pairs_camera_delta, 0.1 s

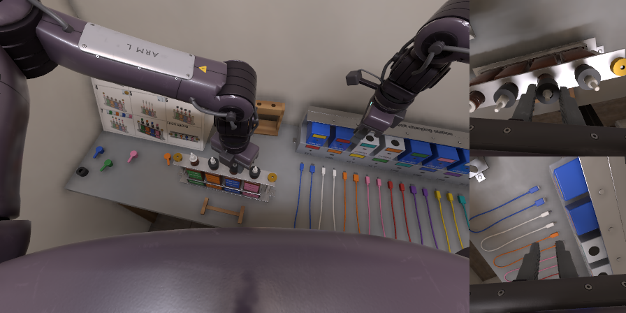R 328 -57 548, 0 48 88, 54 -74 41, 22. L 0 25 581, 0 48 88, 84 47 -26, 31. Base. Camera 680, 0 -48 -88

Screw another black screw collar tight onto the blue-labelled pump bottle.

R: position x=+0 y=-1 z=+0 rotation rx=+0.0 ry=+0.1 rz=-0.1 | L: position x=-1 y=+3 z=+6 rotation rx=-0.5 ry=+10.6 rz=+19.3 grip=-7 | base forward=+0 left=+0 turn_left=+0.0
